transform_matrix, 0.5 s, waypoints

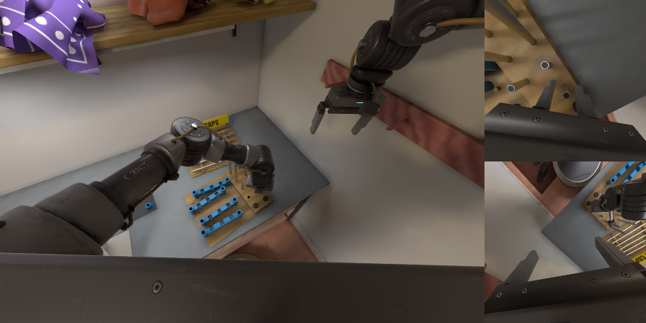R 495 -255 440, 0 0 -100, 0 100 0, 110. L 493 -69 60, 26 -4 -97, -17 -98 0, 37. Base. Head 1 54. Camera 144 2 776, 57 1 -82, 2 -100 0
right matrix: -1.000 -0.002 0.005 0.495 -0.002 1.000 -0.001 -0.255 -0.005 -0.001 -1.000 0.440; gripper: 0.110
left matrix: 0.951 -0.173 0.256 0.493 -0.167 -0.985 -0.044 -0.069 0.260 -0.001 -0.966 0.060; gripper: 0.037
base: 0.000 0.000 0.000
head: 0.025 0.950

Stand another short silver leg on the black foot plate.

right matrix: -1.000 -0.003 0.005 0.495 -0.003 1.000 -0.001 -0.254 -0.005 -0.001 -1.000 0.440
left matrix: 0.953 -0.165 0.253 0.493 -0.157 -0.986 -0.050 -0.069 0.257 0.008 -0.966 0.059; gripper: 0.002
